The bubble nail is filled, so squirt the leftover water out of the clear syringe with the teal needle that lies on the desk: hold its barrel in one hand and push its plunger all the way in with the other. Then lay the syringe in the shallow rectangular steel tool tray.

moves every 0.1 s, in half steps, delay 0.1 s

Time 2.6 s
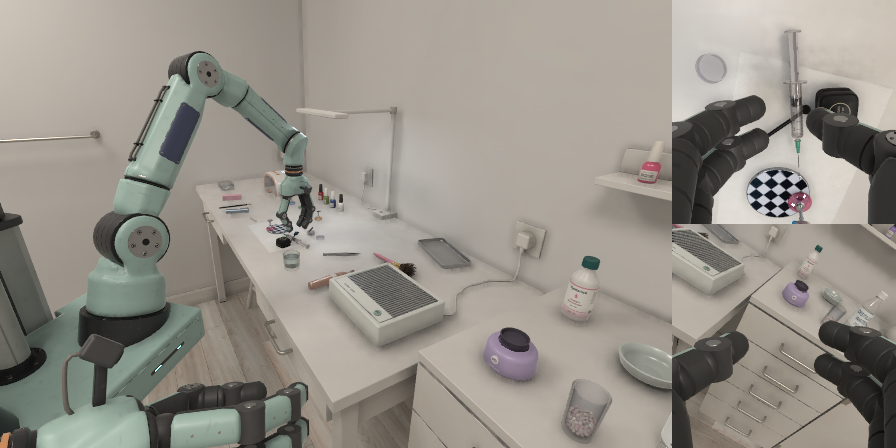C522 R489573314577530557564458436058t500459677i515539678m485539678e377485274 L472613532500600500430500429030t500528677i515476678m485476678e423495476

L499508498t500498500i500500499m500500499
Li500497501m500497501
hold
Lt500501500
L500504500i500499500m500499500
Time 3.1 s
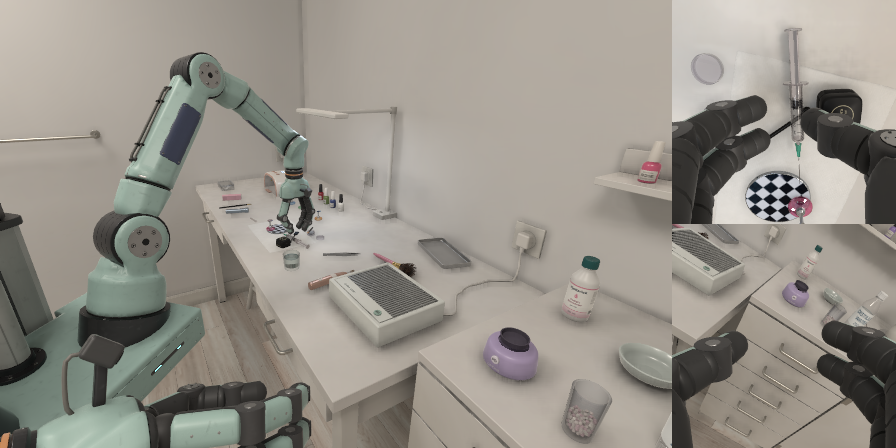C522 R489573314577530557564458436060t500458677i515540678m485540678e377485274 L472615532500600500430500429027t500526677i515476678m485476678e424496476

L500518503
L497530503
L489526493
L482512484
L478500479
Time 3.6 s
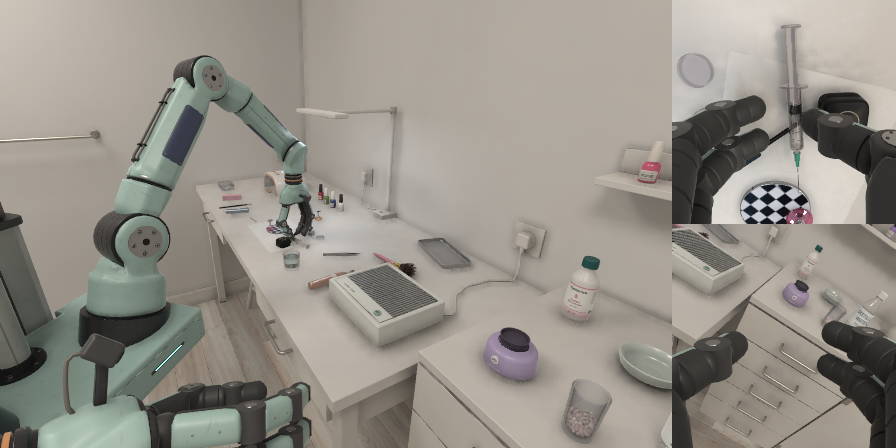C522 R489573314577530557564458436060t500458677i515540678m485540678e377485274 L471620531500600500430500429027t500525676i515476678m485476678e425497478

L479500481
L488504489
L500508500
L509512508
L512514511
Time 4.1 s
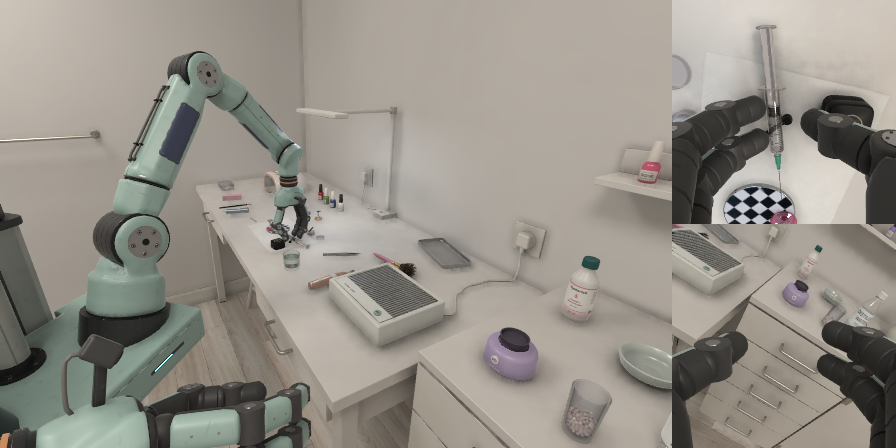C522 R489573314577530557564458436060t500458677i515540678m485540678e377485274 L468621529500600500430500429027t500525676i515476678m485476678e423495476

L509514508
L504512505
hold
L500504500
hold
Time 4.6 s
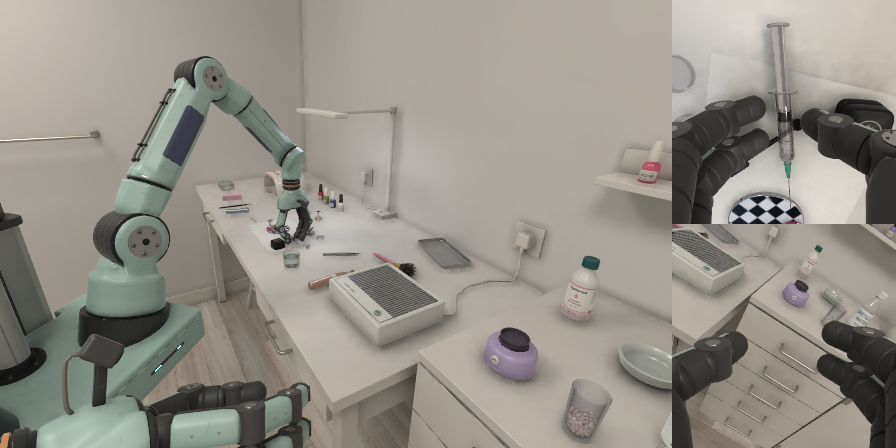C522 R489573314577530557564458436060t500458677i515540678m485540678e377485274 L470624530500600500430500429027t500525676i515476678m485476678e425498478

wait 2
Lt500497500i500504500m500504500
Lt500496500i500505500m500505500
Lt500496500
Lt500496500i500505500m500505500
Lt500496500i500505500m500505500
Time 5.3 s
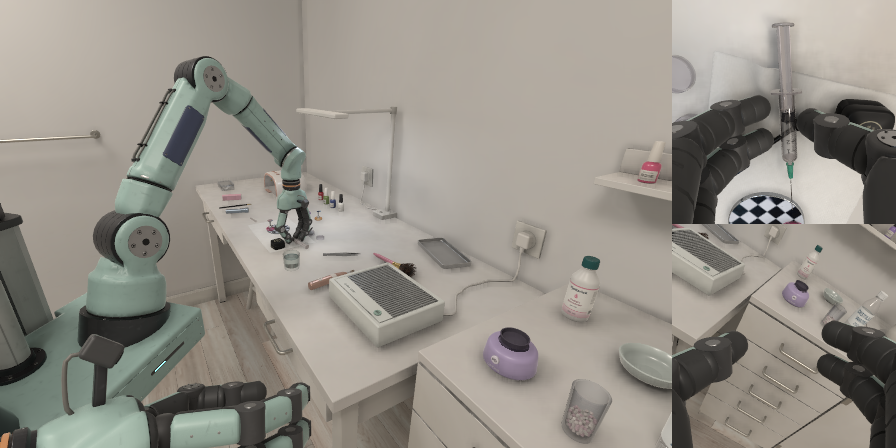C522 R489573314577530557564458436060t500458677i515540678m485540678e377485274 L470624530500600500430500429019t500522676i515480678m485480678e425498478

Lt500496500i500505500m500505500
Lt500496500i500505500m500505500
Lt500496500i500505500m500506500
Lt500499500i500501500m500501500
Lt500489496i500509497m500509497
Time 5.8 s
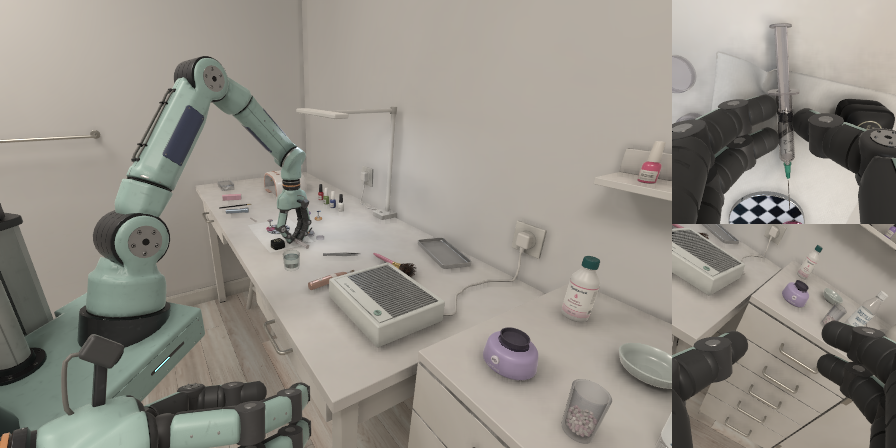C522 R489573314577530557564458436060t500458677i515540678m485540678e377485274 L470624530500600500430500429011t500518677i515485679m485485679e425498478

Lt500480491i500516493m500516493
Lt500475488i500520491m500520491
L499492498
L500480500
L500462500
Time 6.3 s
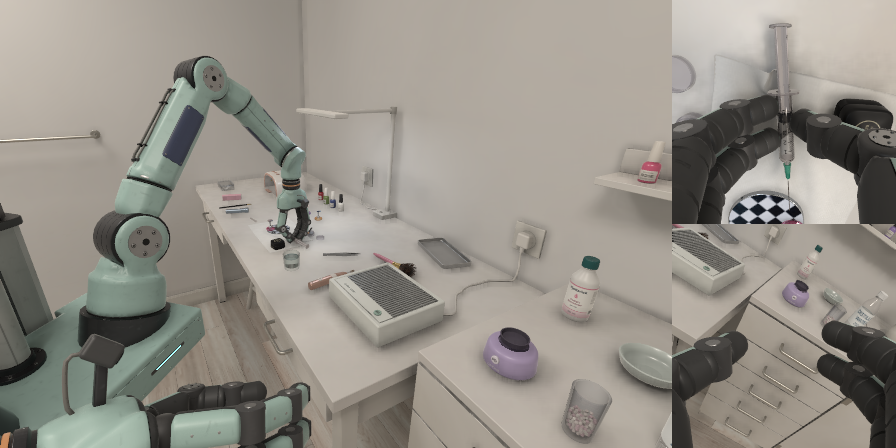C522 R489573314577530557564458436060t500458677i515540678m485540678e377485274 L470623530500600500430500429007t500516676i515487678m485486678e425497478

L500446500
L500444500
L500452500
L500470500
hold
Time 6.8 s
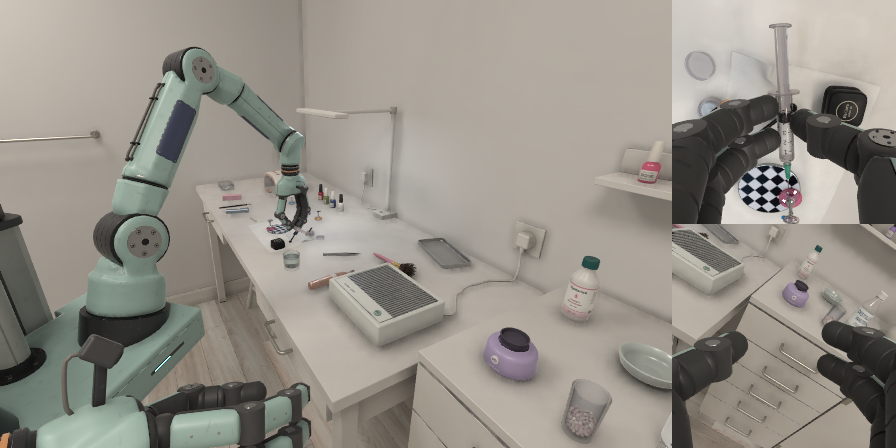C522 R489573314577530557564458436060t500458677i515540678m485540678e377485274 L469611530500600500430500429007t500516676i515487678m485486678e421493473

L502498499
hold
hold
R509500518498498501500t500502500i500498500m500498500 L501496492499500498500
R523498538495494504500t500505500i500495500m500495500 L502492483496502495500
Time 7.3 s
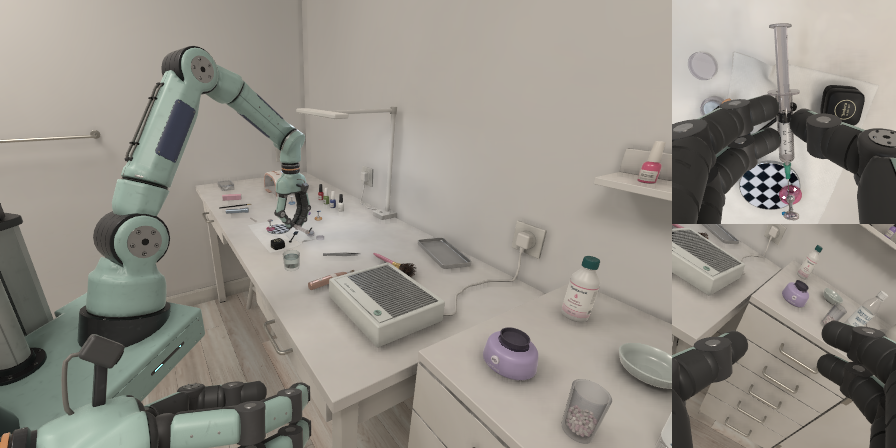C522 R489573314577530557564458436060t500458677i515540678m485540678e377485274 L470610530500600500430500429007t500516676i515487678m485486678e421493473

R536498561495490507500t500505500 L504486476494504492500
R542498577493486508500t500505500i500495500m500495500 L505484471491504489500
R543498589492484509500t500505500i500495500m500495500 L505480462490504488500
R540496591490484510500t500505500i500495500m500495500 L506478457487504487500
R534496593490482510500t500505500i500495500m500495500 L506478454485506484500
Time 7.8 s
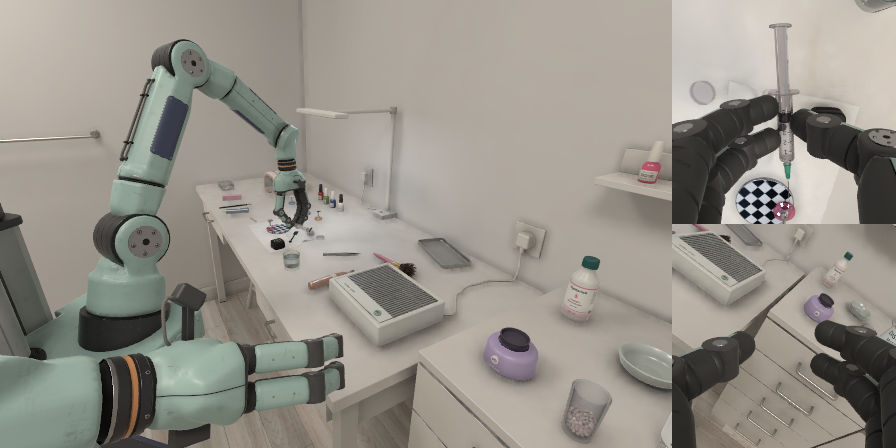C522 R499573333567539563574459446046t500465677i515534678m485534678e386485277 L471606522508599493428502431007t500516676i515487678m485486678e417490470

R529496597490480510500t500505500i500495500m500495500 L507478451485506481500
R528496598490480510500t500505500i500495500m500495500 L507478451485506481500
R523496599490480510500t500505500i500495500m500495500 L507478448485506481500
R518498599492480512500t500505500i500495500m500495500 L507482451485504481500
R513498600490480513500t500505500i500495500m500495500 L505482449485504481500
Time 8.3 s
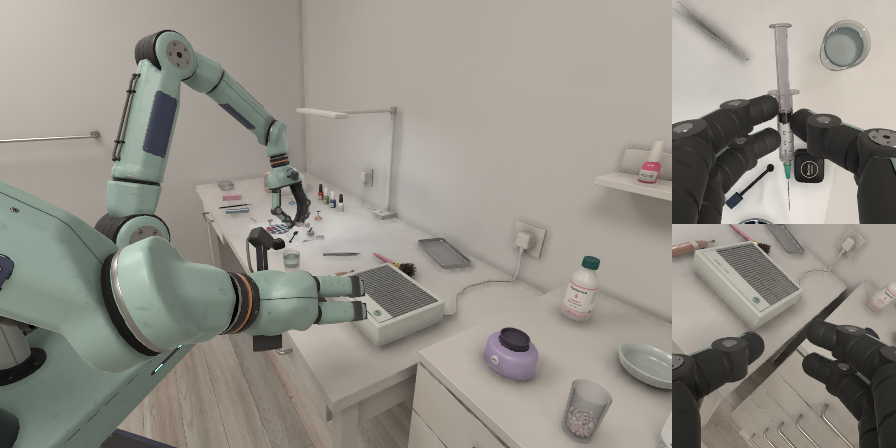C522 R506572359551550570586463464032t500473677i515527678m485527678e400487284 L473600509523595480425505434007t500516676i515487678m485486678e412486464

R509496601490478513500t500505500i500495500m500495500 L505482449485506481500
R505496601492476512500t500505500i500495500m500495500 L507484448486506480500
R501498600493476513500t500505500i500495500m500495500 L507488448486506480500
R496498601491476515500t500505500i500495500m500495500 L506488447485506479500
R492498602491476515500t500505500i500495500m500495500 L506490447484506480500
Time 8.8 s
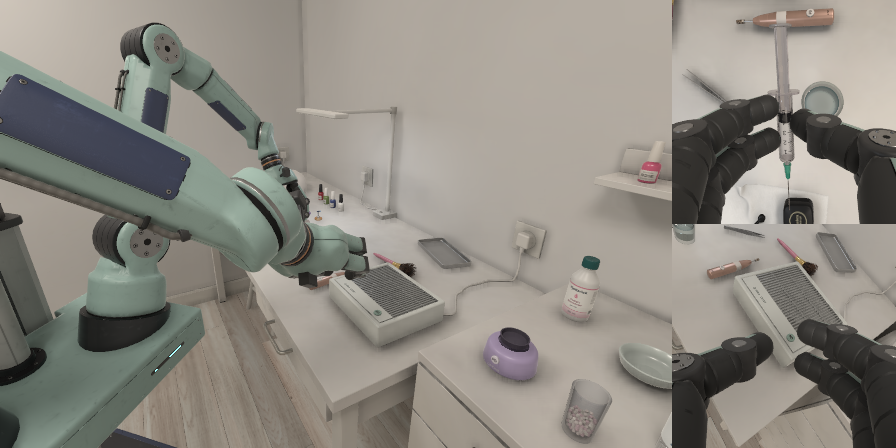C522 R507572385529561574595472486017t500480677i515519678m485519678e413489300 L476596495538587468423511437007t500516676i515487678m485486678e408483459

R490498603491474515500t500505500i500495500m500495500e544522580 L504490448486504480500
R486498601493474513500t500505500i500495500m500495500e544528580 L504490445486504480500
R484498601493472513500t500505500i500495500m500495500e544532577 L504492445486504480500
R481498600494472515500t500505500i500495500m500495500e546540576 L506494447486506480500
R478498600494472515500t500505500i500495500m500495500 L506496447488506482500
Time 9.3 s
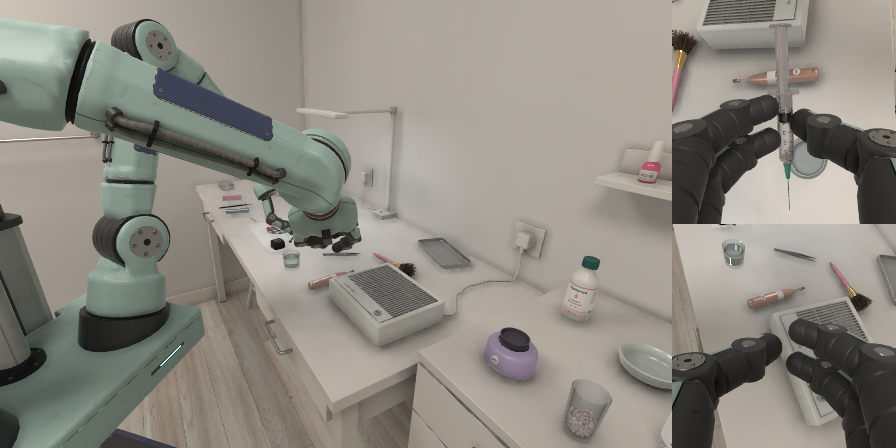C522 R502572411503569572598485511002t500488677i515512678m485512678e424495320 L477594481552574457423517438007t500516676i515487678m485486678e405482456

R474498598496472514500t500501500i500498500m500498500 L504502451489504483500
R470498596496472514500t500507497i500495498m500495498 L502508455490504485500
R467506596497474513500t500515493i500488495m500488495 L502518468493502488500
R467516593498478510500t500523487i500482491m500482491 L501526482
R468532582499484506500 L501524492497502497500
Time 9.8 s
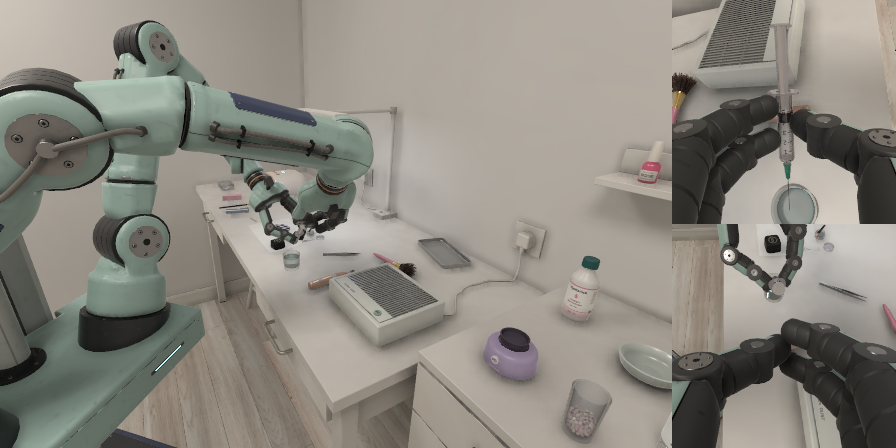C522 R494572436477571566594498535000t500495675i515506677m485506677e435510340 L479596470559563450424523439007t500516676i515487678m485486678e406483458

R472546567500492503500t500514493i500489495m500489495 L499518496
R479544548t500507497i500494498m500494498
R487532531t500501500i500499500m500499500 L499502498
R494516515t500497501i500502501m500502501
R497506505
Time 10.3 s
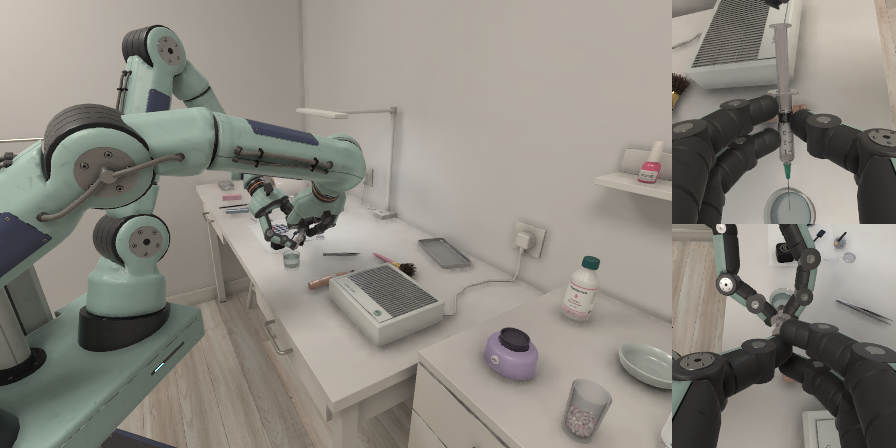C522 R488582450472571564592500540000t500495675i515506677m485506677e438519352 L478599469559562449424523440007t500516676i515487678m485486678e408484461

hold
hold
hold
R500502500
R498504504t500501500
R497508505
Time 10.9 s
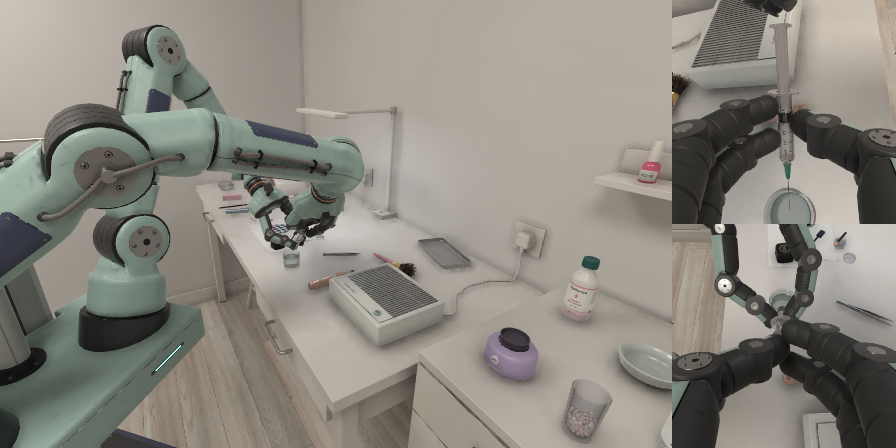C522 R488582451472571565592500540000t500493675i515507677m485507677e438519352 L478599469559562449424523440007t500516676i515487678m485486678e408484461

R495508507i500499500m500499500
R495508507
R498506507
R498508507
R498508507t500509496i500492497m500492497
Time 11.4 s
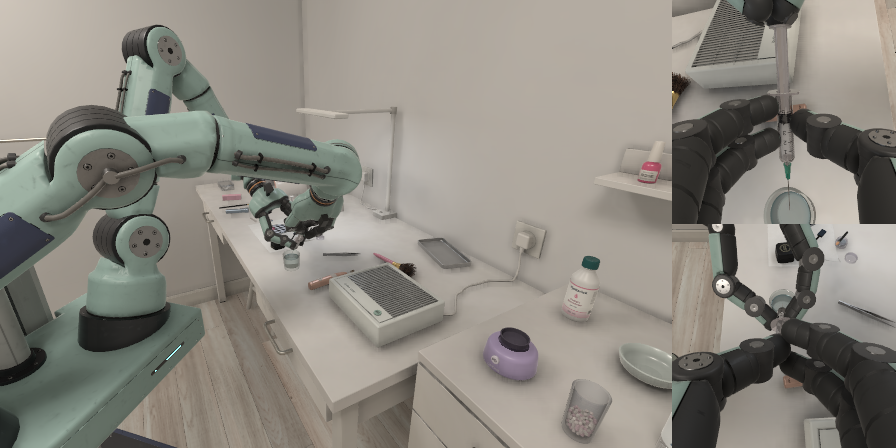C522 R487584452472571565592500540000t500494675i515507678m485507678e438519353 L478599469559562449424523440007t500516676i515487678m485486678e408484461

R495508507t500518491i500485493m500485493
R496508508t500522488i500482491m500482491
R496510508t500513494i500490495m500490495
R495510509t500505497i500495498m500495498
R495510509t500501499i500498499m500498499
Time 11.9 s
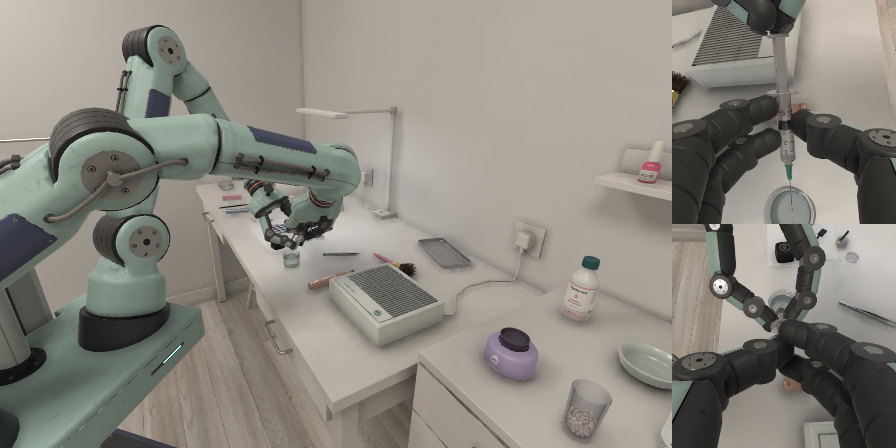C522 R487585453472571565592500540000t500497674i515505677m485505677e438520354 L478599469559562449424523439007t500516676i515486678m485487678e408484461

R495510509t500497500i500501500m500501500
R495512509
R495512509i500501500m500501500
R495512509t500507497i500494497m500494497
R495510509t500516491i500486493m500486493
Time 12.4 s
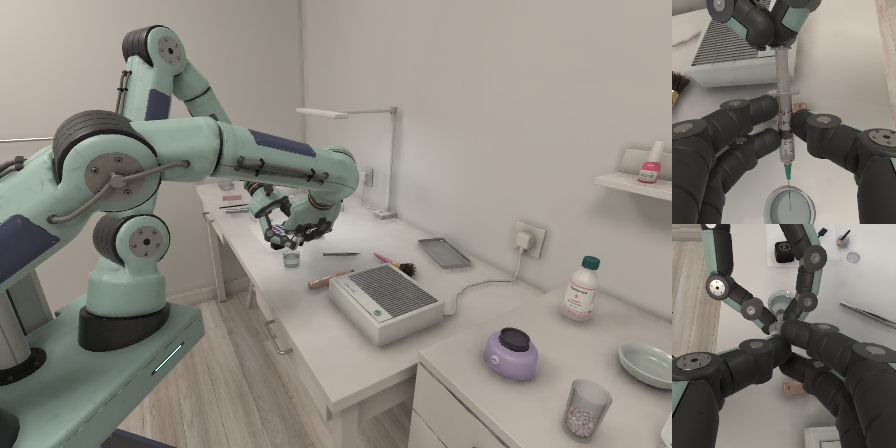C522 R486587455472571565592500540000t500495674i515507677m485506677e438521355 L478599469559562449424523440007t500516676i515487678m485487678e408484461

R493510511t500521488i500483491m500483491
R495510509t500517490i500486493m500486493
R495512509t500511494i500491496m500491496
R495512509t500505497i500495498m500495498
R493510511t500499500i500500501m500500501
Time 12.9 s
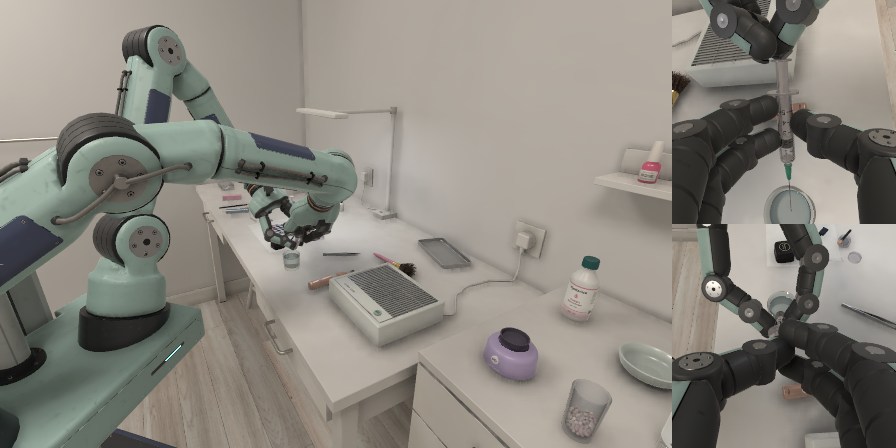C522 R486589457472571565592500540000t500497673i515505676m485505676e438521356 L478599469559562449424523440007t500516676i515487678m485487678e408484461

R493510511t500495502i500503502m500503502
R493512511t500495502i500503501m500503501
R492512509t500499500i500500499m500500499
R493512508t500509495i500492496m500492496
R495508507t500517490i500484492m500484492
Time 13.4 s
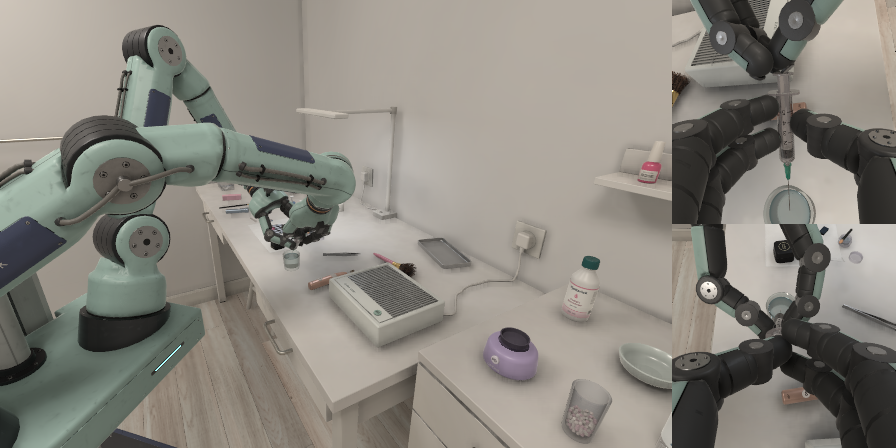C522 R485591458472571565592500540000t500495673i515507677m485507677e438522357 L478599469559562449424523440007t500516676i515487678m485486678e408484461

Rt500517490i500484492m500484492
Ri500486493m500486493
Rt500510494i500491495m500491495
Rt500505497i500495498m500495498
R500494497t500501499i500499499m500499499
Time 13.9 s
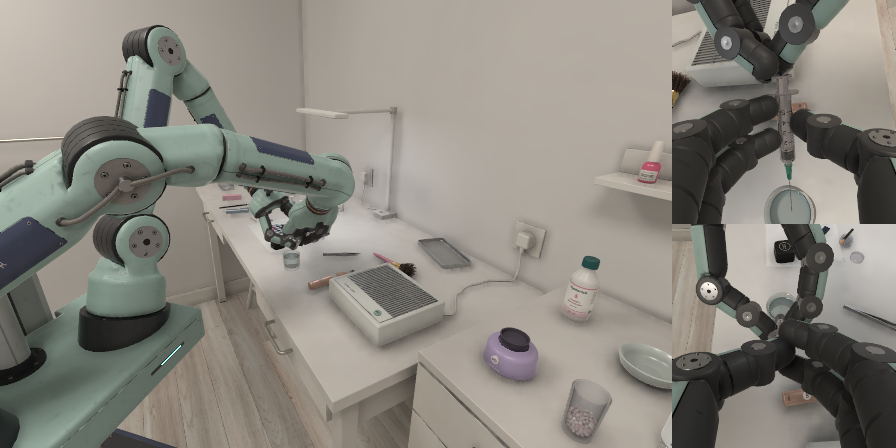C522 R485591459472571565592500540000t500498671i515505676m485505676e438522357 L478599469559562449424523439007t500516676i515487678m485487678e408484461

R506478485t500485502i500514502m500514502
R513454469t500468504i500527503m500527503 L503484497
R519436454i500533503m500533503 L508464501502500499500
R514428440t500474502 L535458508507500499500
R503432431t500488501i500512500m500512500 L575470517516502500500
